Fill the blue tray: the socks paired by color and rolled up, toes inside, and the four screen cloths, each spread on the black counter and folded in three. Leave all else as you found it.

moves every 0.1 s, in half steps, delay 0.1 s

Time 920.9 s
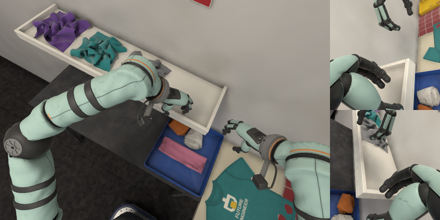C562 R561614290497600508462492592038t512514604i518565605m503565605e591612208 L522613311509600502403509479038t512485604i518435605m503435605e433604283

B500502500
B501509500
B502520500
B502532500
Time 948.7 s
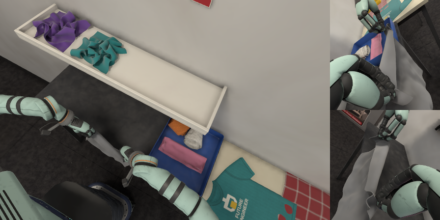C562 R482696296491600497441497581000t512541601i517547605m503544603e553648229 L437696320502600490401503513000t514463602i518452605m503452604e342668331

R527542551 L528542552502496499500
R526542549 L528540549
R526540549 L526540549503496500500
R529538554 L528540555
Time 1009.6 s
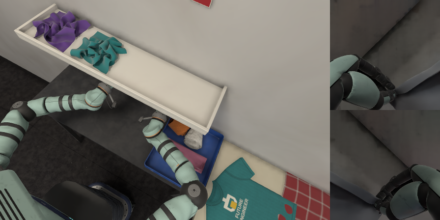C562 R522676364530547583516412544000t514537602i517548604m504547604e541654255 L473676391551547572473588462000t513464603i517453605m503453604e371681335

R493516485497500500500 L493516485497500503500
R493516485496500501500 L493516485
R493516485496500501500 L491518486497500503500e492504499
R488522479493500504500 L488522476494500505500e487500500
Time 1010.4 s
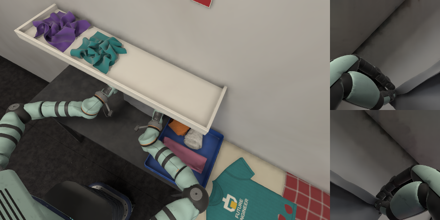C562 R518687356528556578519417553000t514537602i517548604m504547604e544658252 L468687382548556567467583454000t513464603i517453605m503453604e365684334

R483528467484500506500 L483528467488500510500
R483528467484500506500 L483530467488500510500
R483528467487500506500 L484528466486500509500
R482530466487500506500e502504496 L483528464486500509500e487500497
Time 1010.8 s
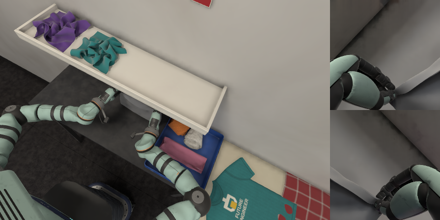C562 R514694348525566571522425562000t514537602i517548604m504547604e545658250 L465694375544566561462575446000t513464603i517453605m503453604e361685333

R482530466484500506500 L482528466488500510500
R482528466484500506500 L482530466486500512500
R482528466481500505500 L482530466485500510500
R482530466481500505500 L482530466485500510500
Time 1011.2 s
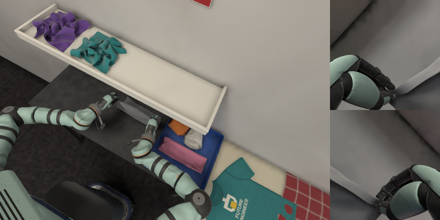C562 R510701341522574563525433570000t514537602i517548604m504547604e546659248 L461701367538575554456566439000t513464603i517453605m503453604e358686332

R482530466482500507500e500500500 L484528466483500511500
R483530464482500507500 L484528466483500511500
R483530464481500505500 L482530466485500513500e493498498
R482530466481500505500 L482530466485500513500e494496500
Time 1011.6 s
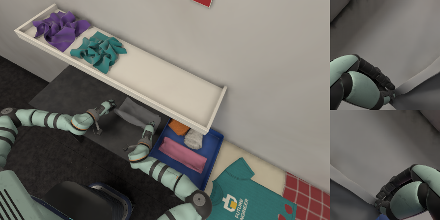C562 R506709333518583552528445579000t514537602i517548604m504547604e546660247 L457709360532584545452555432000t513464603i517453605m503453604e356688330

R482528466482500507500 L482528466483500511500
R482530466482500507500 L483530464483500511500
R482530466481500508500 L483530464483500511500
R482528466480500507500 L483530464483500511500
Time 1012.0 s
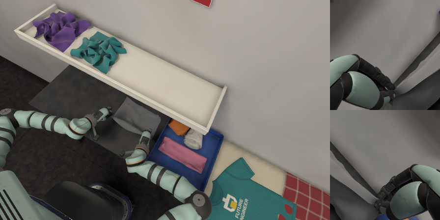C562 R501718324514591538531459586000t514537602i517548604m504547604e546662247 L452717351523592533447540426000t513464603i517453605m503453604e355689329

R482528466480500507500e497500505 L482528466485500513500
R482528466480500507500e495500507 L483528467485500513500
R482528466481500505500e497502505 L484528466483500511500
R483530467482500507500e497506505 L483528464482500513500
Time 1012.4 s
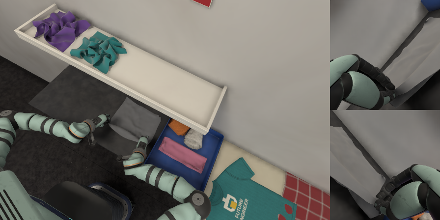C562 R498724318509596526532473591000t514537602i517548604m504547604e546662247 L449724344516596523444528422000t513464603i517453605m503453604e354690329

R483530467481500508500 L482530466482500513500
R482528466480500507500 L482530466483500511500
R482526466481500505500 L483526467483500511500
R486522470484500506500 L487520472488500510500e503498500
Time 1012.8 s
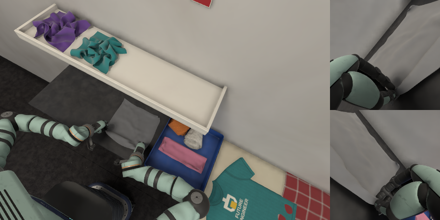C562 R493732309504599510533489594000t514537602i517548604m504547604e545664248 L444732336506599509442511419000t513464603i517453605m503453604e354692327

R489514478488500505500 L489514478491500508500e503496503
R490510482491500502500 L490510482492500506500
R490510485493500504500 L491510484494500505500
R495504491 L497504490495500504500
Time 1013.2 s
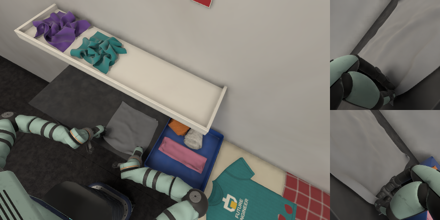C562 R491736304501600502533498594000t514537602i517548604m504547604e545665249 L441736331501600501442502419000t513464603i517453605m503453604e354692327

R499498496497500500500
L499496498
L499496498
R499498498
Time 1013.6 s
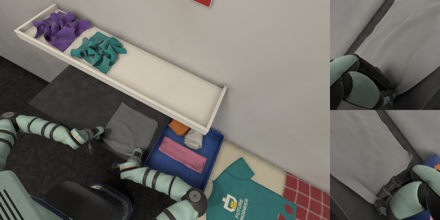C562 R491737304500600500533500594000t514537602i517548604m504547604e544665249 L441736330499600500442499419000t513464603i517453605m503453604e354692328

hold
R499498496 L499498498t501490496m500502499
R499498496 L497500497t501496499i500506498m500501500
R498500494t501506498i500493498m500499500 L498500494t500506501i500498499m500497501
R498500494t500500501i500497499m500501500 L496500493t500508502i500496500
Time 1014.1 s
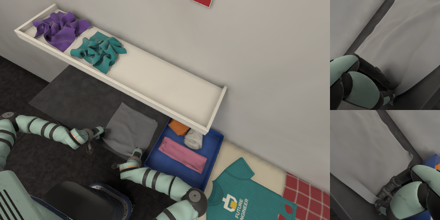C562 R490737303500600500533500594000t514537602i517548604m504547604e544665249 L441737330499600500442499419000t513464603i518453605m503453604e354692327

R499500493t499490502i501505501m500506501 Lt500512502i500493500m500493501
Rt499487502i501507501m500507501 L497498497t500510501i500493500
R499496496t499486502i501508501m500507502 L497496497i500495500m500495500
Rt500489501i500508501m500507501 Lt500506500i500494500m500495500
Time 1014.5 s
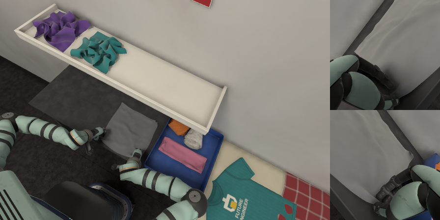C562 R490737302500600500533500594012t513528604i518552605m504553605e545666249 L440737329499600500442500419016t513475605i518447605m503446605e354692327

Rt500495500i500504500m500504500 L497496497t500503500i500496500
R500496497t500494500i500506500m500507500 L497496497t500507500i500493500m500493500
R500492497501502502500 L499492498t500505500
R499484498501504502500t500496500i500504500 L499484498502498499500
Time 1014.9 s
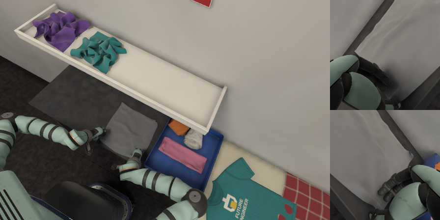C562 R490737302500600500534500594027t512520604i518559605m504559605e545666248 L440737329499600500442499419027t513480605i518440605m503441605e353692327

R499480498500504500500 L499480498502496499500
R500480497500504500500 L500480500500496500500
R502480499500504500500 L500480500500496500500
R500480500500504500500 L500480500500494500500
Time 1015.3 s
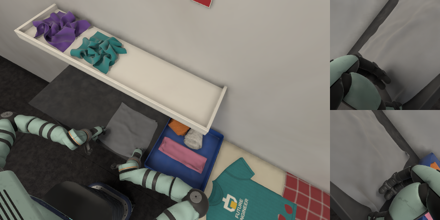C562 R490734302500600500536500593032t512517604i518562605m504562605e545664248 L440734329500600500444500417032t513483605i518438605m503438605e354691328

R500484500500504500500 L500484500
hold
hold
hold
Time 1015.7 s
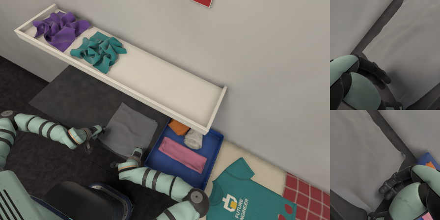C562 R491731302499600500539500592033t512517604i518562605m504562605e545662249 L440731329500600500446500416033t513483605i518438605m503438605e355690329

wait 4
R500508497 L502508496
R500518497 L503518495
R500524497e495512504 L505522493
R500522497 L505522493
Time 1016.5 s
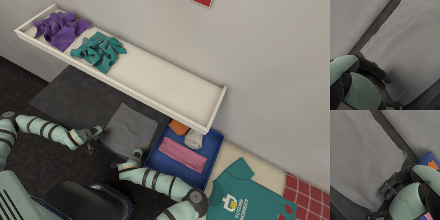C562 R491735302499600500539500592033t512517604i518562605m504562605e545664249 L441735329500600500446500416033t513483605i518438605m503438605e355693327

R500514497 L502516496
R499508498 L500508497
R499506498 L500504497
R500504497 L499504498
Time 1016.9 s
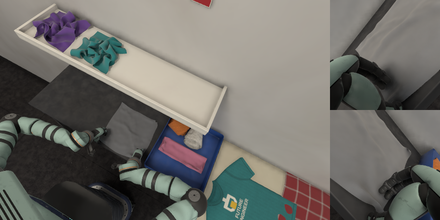C562 R491738302499600500539500592033t512517604i518562605m504562605e544666249 L441738328500600500446500416033t513483605i518438605m503438605e356694327

L499502498
hold
Rt500502500i500497500m500497500 Lt500498500i500502500m500502500
Rt501504500m500499500 Lt500495499m500501500
Rt500502500i500498500m500498500 Lt501491499i500504500m500502500
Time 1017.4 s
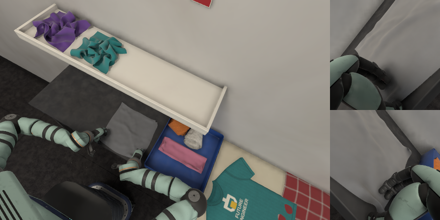C562 R491738302499600500539500592030t513518604i518560605m504561605e544666249 L441738329500600500446500416030t513482604i518439605m503439605e355695326

R499500498t500504500i500497500 Lt500499500i500500501m500499500
Rt500507499i500494499m500497500 Lt500496500i500503500m500502500
Rt500499500i500499500m500499500 Lt500492498i500507498m500504499
Rt500504499i500497499m500498500 Lt501488497i500509498m500506499
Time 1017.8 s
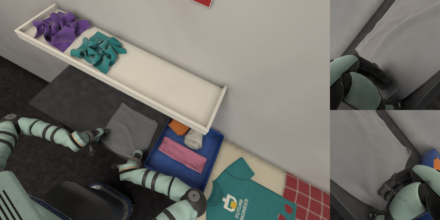C562 R491738302500600500539500592022t513523604i518557605m504559605e544666249 L441738328500600500446500416022t513476604i518442605m503440605e355695326

Rt500498500i500500501 Lt501489497i500508498
Rt500502500i500499500 Lm500503500
Rt501506499i500496499m500499500 Lt500499500i500501500
Rt501512497i499492498m500497499 Li500501500m500502500
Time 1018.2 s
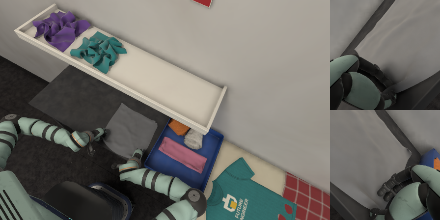C562 R491738302499600500539500592022t513523604i518556605m504558605e544666249 L441738328500600500446500416007t514466601i518449603m503445604e355695326

Rt501512497m500496499 Lt500499500i500502500m500503500
Ri500494499 Lt500497500i500503500
Rt500505499i500496499m500497500 Lt500495499i500503500m500503500
Lt500495499i500503500
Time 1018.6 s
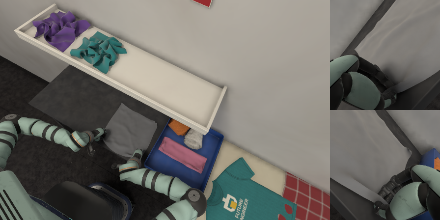C562 R491738302499600500539500592005t514534601i517548603m504554604e544667249 L441738328500600500446500416003t514465602i518451604m503447604e355695326

Rt500504499i500497499m500497500 Lt500495498i500504499m500503499
R500498500i500497499 L500498500
Rt500504499m500497500 Lt500495499m500503500
Rt500505499i500496500 Lm500502500
Li499504499m500502500
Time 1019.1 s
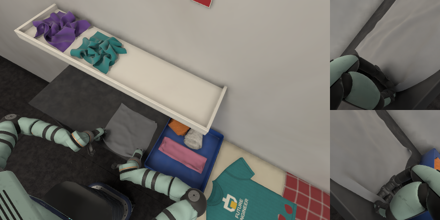C562 R491738303499600500539500592002t514535602i517548604m504551604e544667249 L441738329500600500446500416000t514464602i518451604m503450604e355695326

Ri500496499m500498499 Lt500494498i499505498m500503499
Rt500506498i500495498m500497499 Li499506498
hold
Rt500507498 Li500506498
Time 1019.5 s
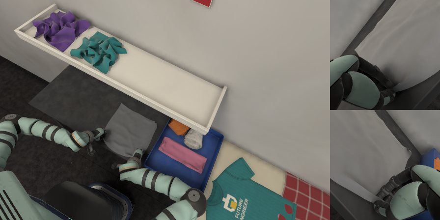C562 R491738303499600500539500592001t514535602i518547604m504550604e544667249 L441738329500600500446500416000t514463602i517451604m503451604e355695326

hold
Rm500499500
Ri499494498
Rm500499500
Rt500507497
Rm500499500
hold
R502494499 L500492500
R501484502497500500500 L501484502498500501500
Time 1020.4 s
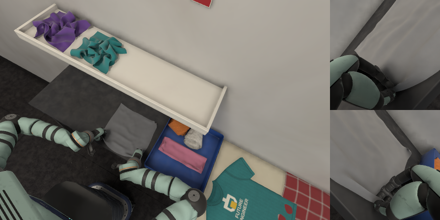C562 R491738303499600500539500592000t514535603i517547604m504547603e544667249 L441738329500600500446500416000t514463602i517451604m503451604e355695326

R501476504496500501500 L503478503497500503500
R502474506496500501500i500493498 L502474506497500503500
R503474510494500502500 L503472510494500502500
R507474515491500505500 L507474515491500505500i500506498
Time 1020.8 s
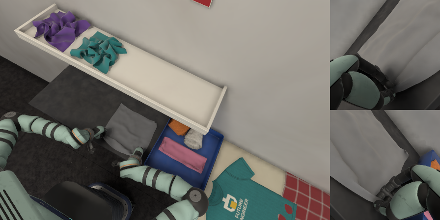C562 R492733304498600496539504592000t514535603i517547604m504547603e544662250 L442733330498600497446496416000t513463602i517451604m503452603e357691329

R508474519488500505500m500499500 L511472519488500507500
R510474521488500505500t500508497 L510472521488500507500
R507478515490500503500 L507476518491500505500
R502486506 L504486507
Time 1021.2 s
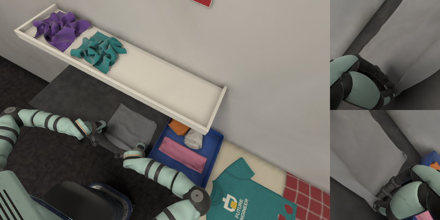C562 R493729308495599488538513592000t514535603i518547604m504547603e544658250 L444729334493599489446487417000t513463602i518452604m503452603e360687331

hold
R499496498
hold
hold
hold
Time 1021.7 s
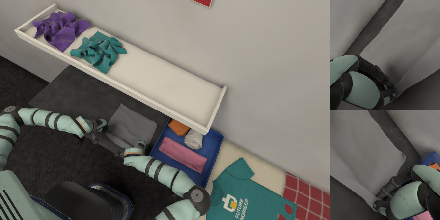C562 R494728309495599487538514591000t514535603i518547605m504546603e544656251 L444728335493599488446486417000t513463602i518452604m503452603e360686332

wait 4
R505494503495506504500 L502494506495494504500
R511492509490510506500 L503492513491490508500
R510490512488510505500 L503492516488488507500
R510490512487510506500 L503492516488488507500
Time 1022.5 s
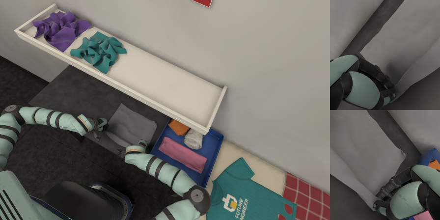C562 R495728310492598483541518589000t514535603i518547605m504546603e544655251 L444727336491598484450482415000t513463602i518452604m503452603e362684333

R510492515484508509500 L505492519486492509500
R511494519482506510500 L508492522482496510500
R512496524482506510500 L509494524479496510500
R512498524482506510500 L509496524479496510500
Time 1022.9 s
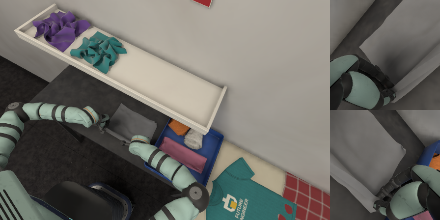C562 R497726314484594471545534583000t514536603i518547605m504547603e541654255 L446726341485594470458466416000t513463602i518452604m503452603e368680335

R511502522482502510500 L511502522484496509500
R510506521484500509500 L511508522485498507500
R510510518486500509500 L510510521485500507500
R511510519488500507500 L510510521487500506500
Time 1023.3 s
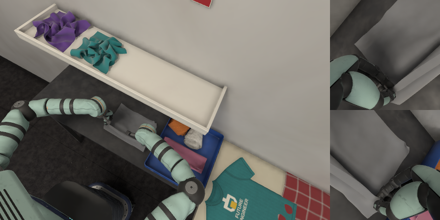C562 R499728319476588458544548576000t514536603i518547605m504547603e538656259 L448728346479588457462452421000t513463602i518452604m503452603e375680336

R511510519487500506500 L510510521487500506500
R508510519488500507500 L508510519487500506500
R507512515492500506500 L507512515491500505500
R505512509495500504500 L505512512497500503500
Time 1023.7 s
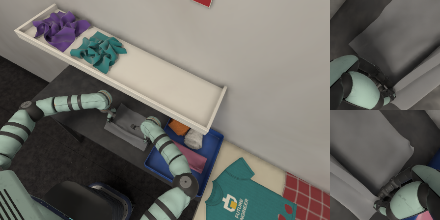C562 R501730323472582451541557572000t514536603i518547605m504547603e535659262 L450730350476582448464443426000t513463602i518452604m503452603e380680336

R504512507496500501500 L503512510498500501500
R504514507 L504512507497500503500
R505514509498500501500 L504514507497500503500
R505512509497500503500 L504512507497500500500
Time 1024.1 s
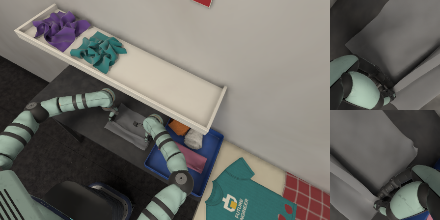C562 R503734325470580448540560569000t514536603i518547605m504547603e532663265 L451734353473579445466439428000t513463602i518452604m503452603e385682335

R501508504 L502506506
L500500500500500500500
hold
hold
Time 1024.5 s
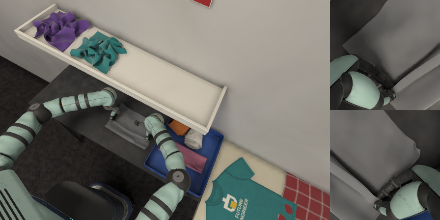C562 R503736327469579446539562568000t514536603i518547605m504547603e530664266 L452736354473579444466438429000t513463602i518452604m503452603e386682334

hold
hold
R500496500507500496500t500507498 L500496500507502496500t501496499i499505499
R500494500512500493500t500501500i500498499m500502501 L501494502515502493500i499504499m500500501
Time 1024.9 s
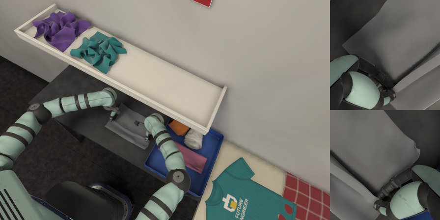C562 R503736327470579447539561569000t514536603i518547605m504547603e530664266 L452736354474579445466439429000t513463602i518452604m503452603e386682335

R502494499516498491500t499493501i500504500m500506501 L500494500516500491500t501500500i500502500m500499501
R500494500516498491500t499491502i500504501m500505502 L500494500516500491500t500505501i500498500m500497501
R500494500516498491500t499485502i500511501m500509501 L500494500516502491500t500514502i500492501m500492501
R501496502516498491500t500493501i500505501m500503501 L500496503516502491500t500509502i500496501m500496501
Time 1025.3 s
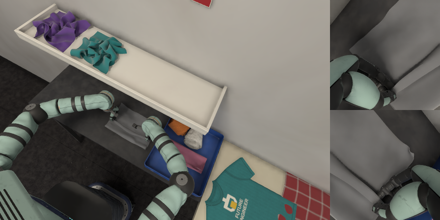C562 R504735328476587457542550576008t513530604i518550605m504551605e533663263 L453735355478587456461451422002t513466603i518452605m503451604e382683335

R502496506518498490500t500493500i500506500m500505500 L504496505518502493500t500511501i500492501m500493501
R503496510519498489500t500499500i500501500m500501500 L508496509519502492500t500503500i500498500m500498500
R505496512519498489500t500497500i500503500m500503500e503496497 L507496512519502489500t500505500i500495500m500496500
R506498510519498489500e502498499 L506498510519502489500
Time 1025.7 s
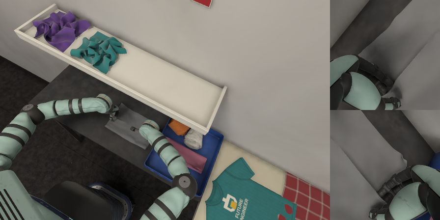C562 R505735330484594471544533583022t512522605i518557606m504556605e535661261 L454735358485594470457466416020t513477604i518444605m503444605e377685334

R506498513516500491500e502502499 L506498510516502491500i500498500
R506498513513500494500 L507496512513500494500m500499500
R509498514510500494500 L509498514510500494500
R509496514510500494500m500501500 L509496514510500494500t500501500i500499500m500499500
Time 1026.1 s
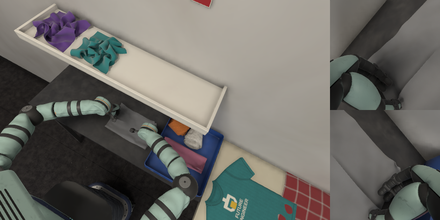C562 R506736334489597480545523586025t512521605i518558606m504558605e536661261 L456735361489597480455477414024t513479604i518442606m503442605e376686334

R506498513512500495500 L509498514512500493500
R506496513512500495500t500499500i500501500 L507496512513500494500t500501500
R506488510510500494500 L506486510510500497500
R505478509509500495500t500498500m500501500 L505478509509500495500t500501500i500499500m500499500
